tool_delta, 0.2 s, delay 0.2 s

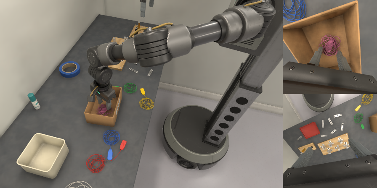R 59 458 949, 0 100 0, -37 0 -93, 110. L -127 747 565, 0 100 0, -80 0 60, 44. Camera 790, 5 76 65, 100 -6 0

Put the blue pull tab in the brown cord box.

R500500500 L502498456500500499500
